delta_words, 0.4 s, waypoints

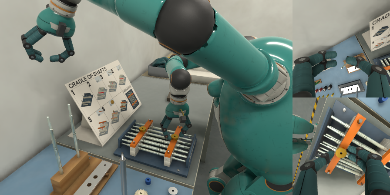R 118 465 627, -1 100 1, -99 0 -17, 35, tips 0 -27 145, 12 25 147, -12 26 147. L -281 143 532, -51 86 10, 71 35 61, 19, tips 0 18 129, 12 -17 131, -12 -17 130. Base. Camera 554, 0 43 90, 100 -1 0

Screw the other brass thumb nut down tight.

R right 0 ccw 55 tipright 1 open 1t500500499i500501500m500500500 L right 1 close 1t500500500i500500500m500500500 B500500500
